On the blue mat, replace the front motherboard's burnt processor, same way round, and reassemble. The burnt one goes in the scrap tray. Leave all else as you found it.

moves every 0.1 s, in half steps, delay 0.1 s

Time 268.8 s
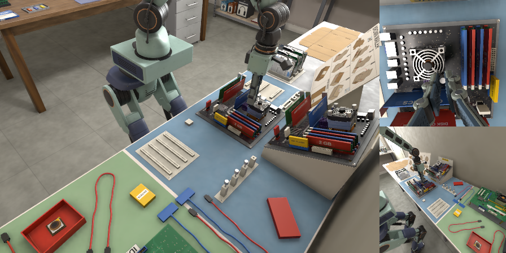C543 R562635433500600500448500415010e511508478

R500498500500430500500
R500502500499400502500
R500502500499386502500
R500500500500380500500
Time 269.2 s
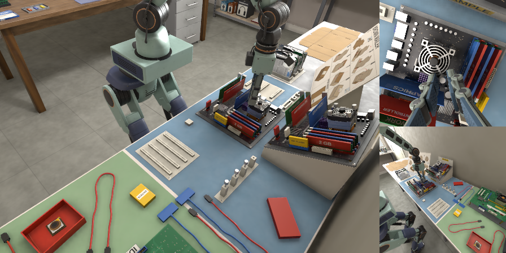C543 R562635433500600500495500400018e510507475

R500500500500382500500
R499500502500384500500
R499502502500384500500
R498502499500382500500
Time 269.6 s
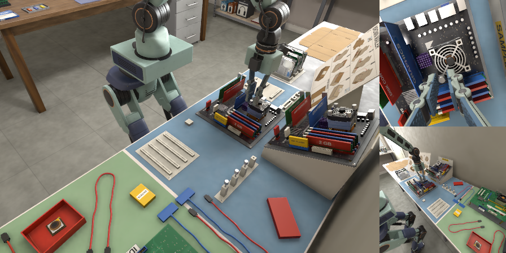C543 R562635433500600500567500426018e507507471

R500500500500384500500
R500500500499382502500
R500500500497384500500
R500502500500384500500
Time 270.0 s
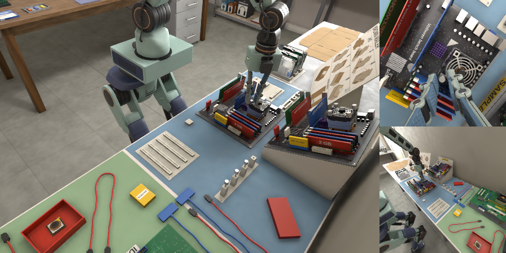C543 R562635433500600500599500517018e504507467

R500500500500382500500
R500500500500382500500
R499502502499384502500
R500502500499382502500e486504472
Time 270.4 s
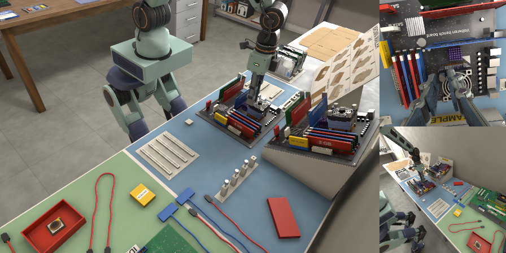C543 R562635433500600500549500587018e502507463

R500500500500382500500
R501500498500382500500
R500500500499384502500
R500500500499384502500
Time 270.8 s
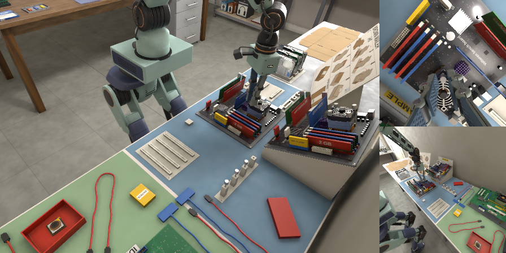C543 R562635433500600500462500593018e499508457

R500502500500380500500
R500502500500380500500
R500502500499384502500
R500500500499382502500
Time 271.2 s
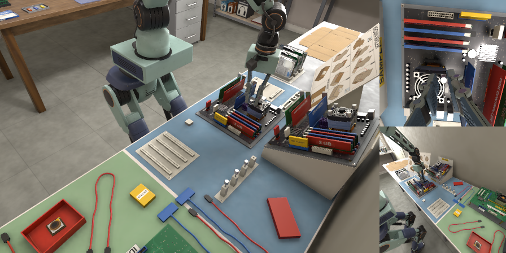C543 R562635433500600500404500529018e496509451

R500500500500382500500
R500500500502384501500e479518459
R500500500500396500500
R500502500500414500482
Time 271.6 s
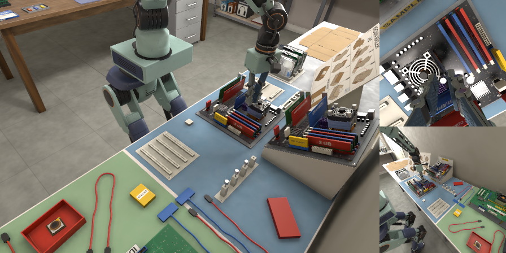C543 R562635433500600500417500444018e492513443

R499502502500462500500
R500500500500516500500
R500500500500568500500
R500500500500602500500
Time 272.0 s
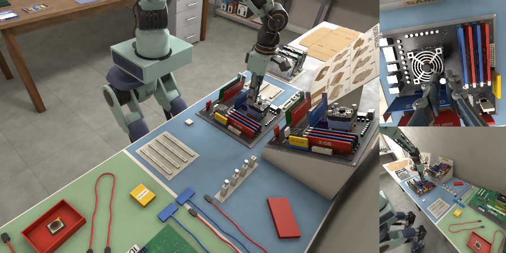C543 R562635433500600500437500422011e490514441

R500500500500616500500
R500500500500616500500
R502500501501618498500
R502500501501616498500
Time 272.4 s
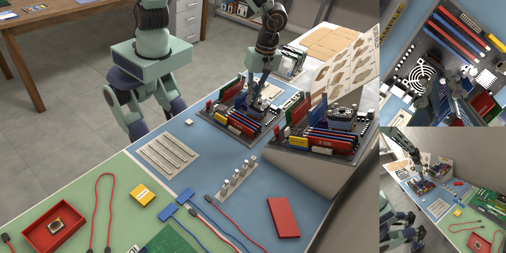C543 R562635433500600500400500494010e494511448

R502498501501618498500
R502498501500618500500
R503498500500618500500
R504498501500620497500
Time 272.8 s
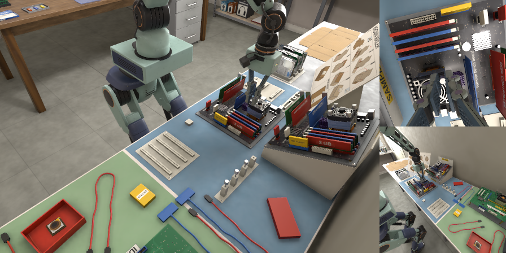C543 R562636433499600500432499573010e498509455

R504498501500620497500
R503498500501618498500
R504498498501618498500
R504498498500616500500
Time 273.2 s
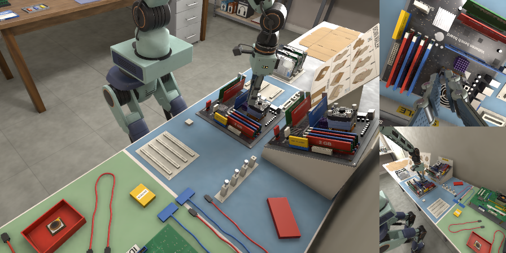C543 R561636433500600500515500599010e501507460

R504498498500616500500
R504498498500618497500
R504498498500618497500
R502498497498618499500
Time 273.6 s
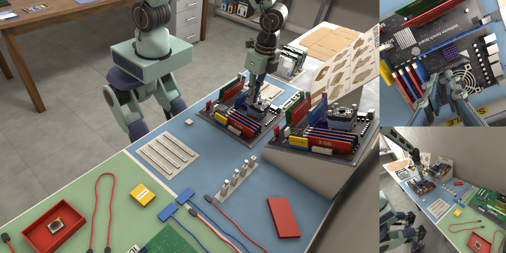C543 R561636434499600500586500551010e504507465

R502498497500616500500
R502498497501618498500
R502498497498618499500
R502498497500618500500
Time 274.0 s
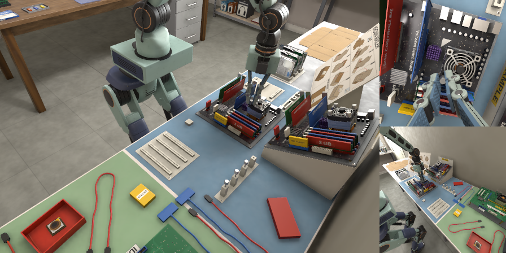C543 R562636433500600501594501465010e506507469

R501498496500620500500
R500500497500618500500
R500500497500618500500
R500500497500616500500
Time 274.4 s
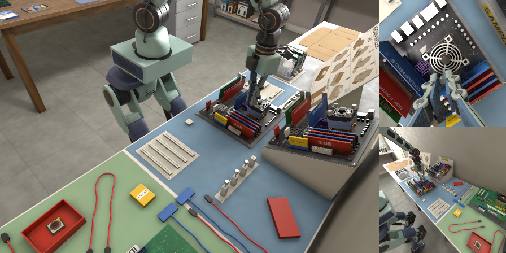C543 R562636433500600500531500405010e509507474

R500500497500604500500
R500500500500590500500
R500500500500552500500
R500500500500518500500
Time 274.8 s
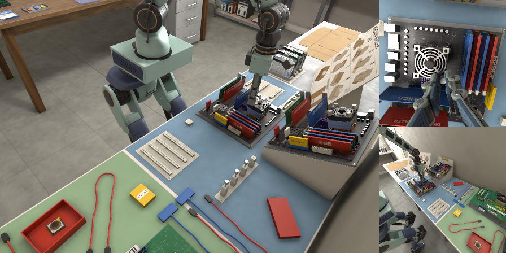C543 R562636433500600500455500411010e512508479

hold
hold
R500500500500484500510
R500500500500464500508
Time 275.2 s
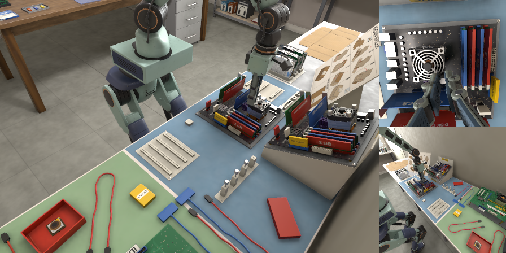C543 R562636433500600500448500415010e513508479

R500500500500430500500
R498500499500400500500
R500498500500386500500e482494471
R500498500500382500500
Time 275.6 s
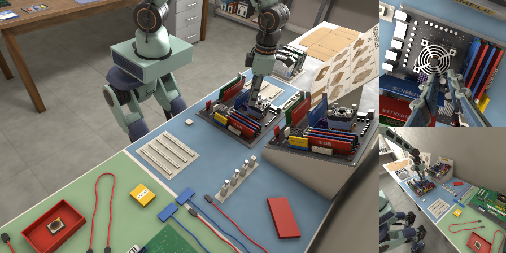C543 R562636433500600500495500400018e511508476

R500500500500382500500
R500500500500384500500
R500500500498382499500
R500500500498384499500
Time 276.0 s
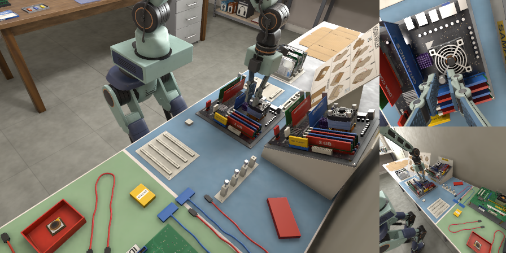C543 R562635433500600500575500434018e507507471

R500500500499382502500
R500500500499384502500
R500500500500380500500
R499500502500380500500
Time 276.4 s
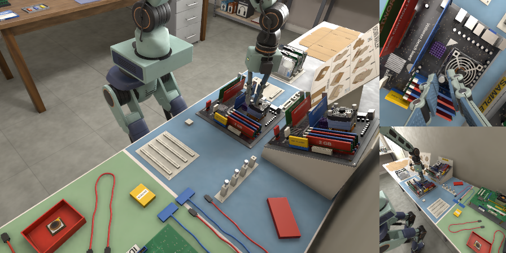C543 R562635433500600500599500516018e505507467

R500500500499384502500
R500500500499382502500
R500500500500382500500
R500500500500382500500
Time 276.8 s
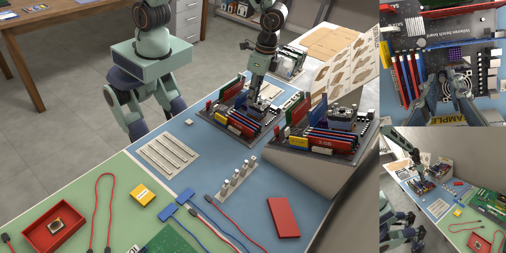C543 R562635433500600500549500587018e502507462

R500500500500384500500e485506471
R500500500499384502500
R500500500499382502500
R502502501500382500500
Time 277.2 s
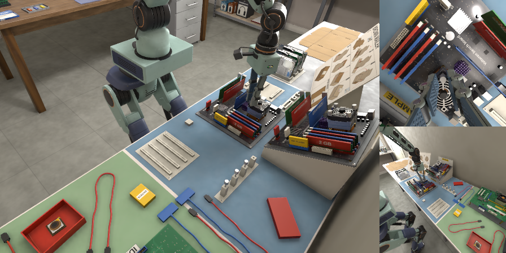C543 R562635433500600500463500593018e499508457

R500502500500382500500
R498500499499382502500
R500500500499382502500
R500500500500382500500
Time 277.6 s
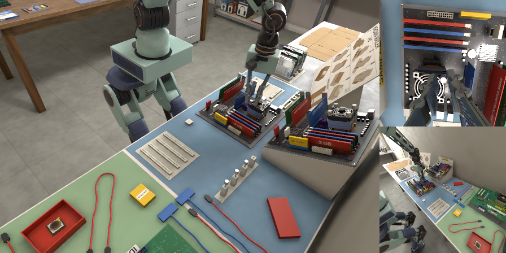C543 R562636433500600500404500529018e496509451

R500500500500384500500
R500500500500386500500e480518460
R500500500500394500500
R498500499499414502482
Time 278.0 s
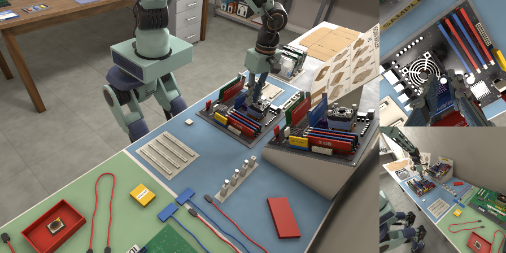C543 R562635434500600500417500444018e492512443

R500500500500462500500
R502502501500516500500
R500502500500568500500
R500500500500602500500
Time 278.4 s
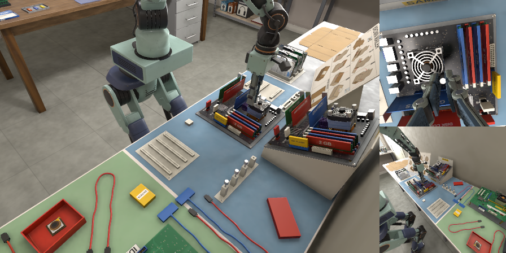C543 R562635433500600500438500422011e491514440

R500500500501616498500
R500500500501618498500
R502500501501618498500
R502500501500618500500
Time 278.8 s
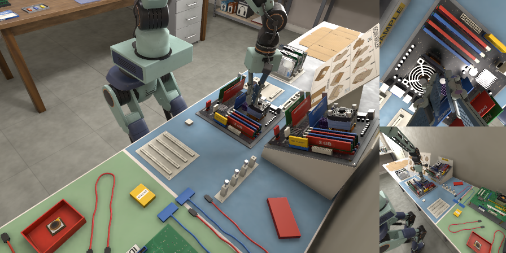C543 R562635433500600500400500493010e494511448

R502500501500618500500
R502500501500616500500
R503500500500616500500
R504500501501618498500
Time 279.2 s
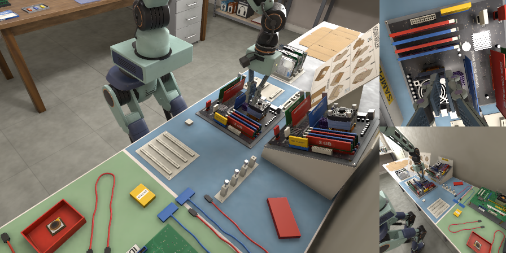C543 R561636433500600500432500573010e498508454

R504500501500618497500
R504500501500620497500
R504500498501618498500
R504500498501618498500
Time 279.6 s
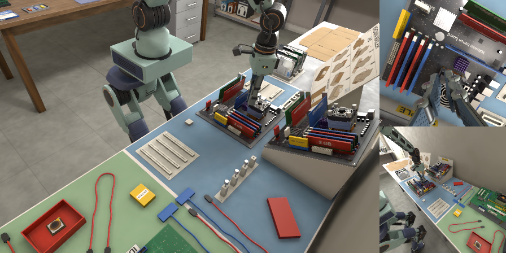C543 R561636433500600500514500599010e501507460

R504500498500616500500
R504500498500618500500
R504500498500618497500
R502500497498616499500
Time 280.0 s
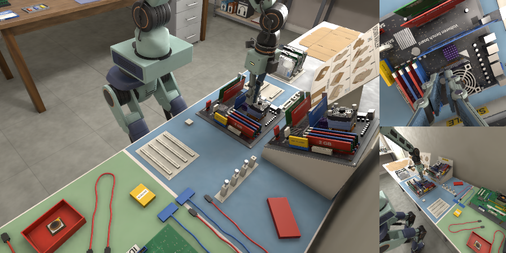C543 R561636434499600501586500550010e504507465

R502500497500618500500
R502500497500618500500
R502500497500618500500
R502500497498620499500
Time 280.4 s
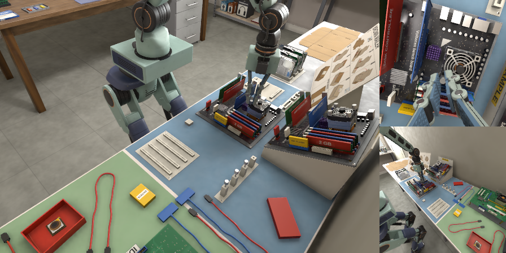C543 R562636433500600501594501466010e507507469

R500500497500620500500
R500500497500616500500
R500500497500616500500
R500500497500614500500
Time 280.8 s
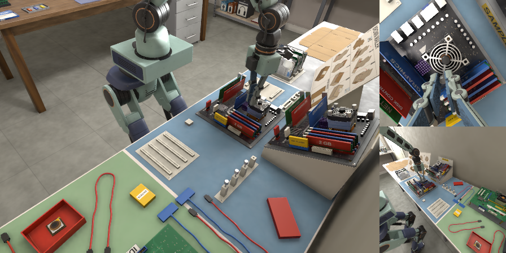C543 R562636433500600500531500405010e510507474

R500500497500606500500
R500500500500588500500
R500500500500552500500
R500500500500516500500
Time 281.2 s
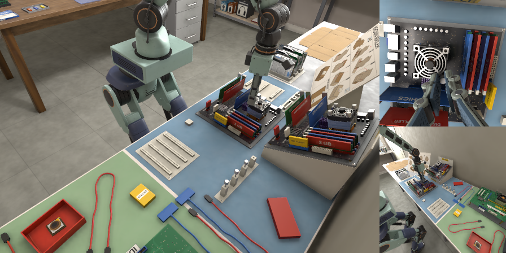C543 R562636433500600500455500411010e513508479

hold
hold
R500500500500500500510
R500496500500498500508
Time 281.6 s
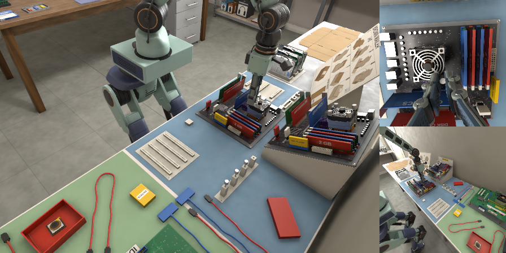C543 R562636433500600499448500414010e513508479

R498480499500484500500
R496464492500468500500
R488464463500442500500
R481474430500416500500
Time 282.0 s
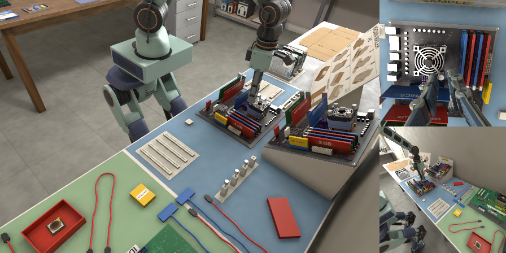C543 R561630431500600499464500407018e510507479

R473488407500402500500
R468496400500398500500e493512434
R468500397499396502500e491516433
R468500397497398500500
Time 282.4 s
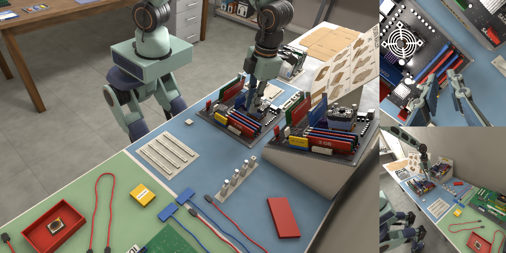C543 R555628411500600500535500406018e507508468

R470500398498398499500
R470498398500398500500
R471500397499396502500
R468500397497394500500
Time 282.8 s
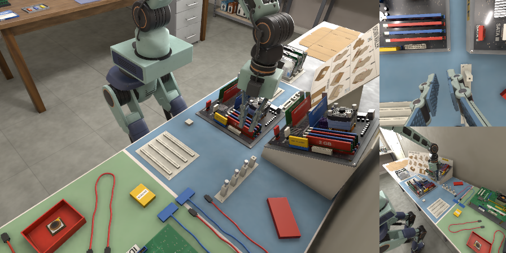C543 R548628389500600501591501458018e505512453

R470500398498396499500
R470502398498396499500
R472512408497398500500
R477522425497408500500
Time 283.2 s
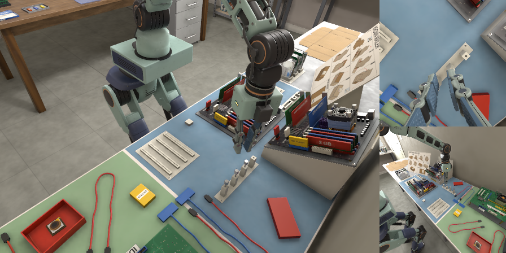C543 R542629367500600501594500534018e501520437

R485530453498430499500
R495530481498458499500
R501516496497478500500
R500506500
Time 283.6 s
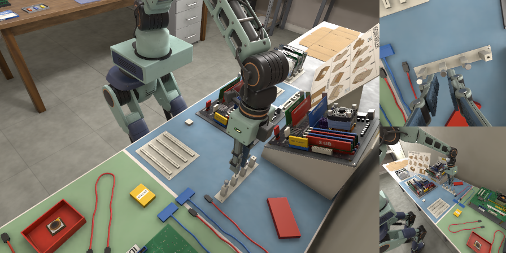C543 R539634358500600500569500572018e498528428

hold
hold
R500512503
R501524506
